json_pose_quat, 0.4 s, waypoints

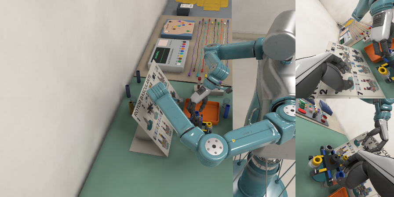R 400 52 139, 2 3 -100, 79 61 3, 22, tips 15 28 124, 24 64 125, 6 65 125. L 559 127 211, -1 -6 -100, -31 95 -5, 30, tips 15 -24 124, 24 -69 126, 7 -69 126. Base. Camera 376 916 1020, 22 -70 -68, -97 -25 -6
{"right": {"position": [0.400, 0.052, 0.139], "rotation": [0.002, 0.439, 0.898, 0.016], "gripper": 0.022, "thumb": [0.015, 0.028, 0.124], "index": [0.024, 0.064, 0.125], "middle": [0.006, 0.065, 0.125]}, "left": {"position": [0.559, 0.127, 0.211], "rotation": [0.011, 0.155, -0.987, 0.028], "gripper": 0.030, "thumb": [0.015, -0.024, 0.124], "index": [0.024, -0.069, 0.126], "middle": [0.007, -0.069, 0.126]}, "base": [0.000, 0.000, 0.000]}

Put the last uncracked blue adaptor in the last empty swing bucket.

{"right": {"position": [0.412, 0.011, 0.168], "rotation": [0.001, 0.438, 0.899, 0.010], "gripper": 0.030, "thumb": [0.015, 0.024, 0.124], "index": [0.024, 0.069, 0.125], "middle": [0.006, 0.069, 0.125]}, "left": {"position": [0.559, 0.126, 0.212], "rotation": [0.011, 0.153, -0.988, 0.028], "gripper": 0.031, "thumb": [0.015, -0.023, 0.124], "index": [0.024, -0.070, 0.126], "middle": [0.007, -0.070, 0.126]}}
